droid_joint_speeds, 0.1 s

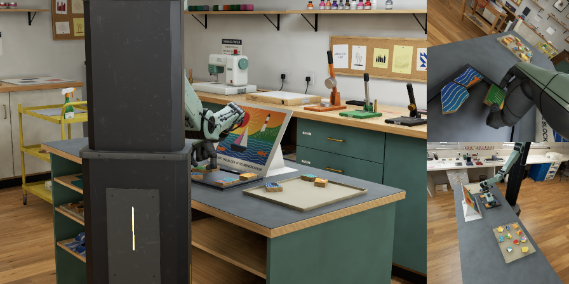R joints 16 46 48 37 -84 -69, 759 -63 20, -5 5 -100, 59 81 1, 29, tips 23 23 129, 22 88 130, 8 54 76, -13 51 68. Torso joints 652. Base. Camera -1591 -321 599, 98 9 -20, 9 -100 0

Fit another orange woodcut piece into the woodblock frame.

[0.00, 0.00, -0.01, 0.00, 0.00, 0.00, 0.73, 0.000, 0.000, 0.000, 0.000, 0.000, 0.000, 0.000, 0.000, 0.010, 0.000, -0.010, 0.020, 0.000, 0.000, 0.000, 0.00]
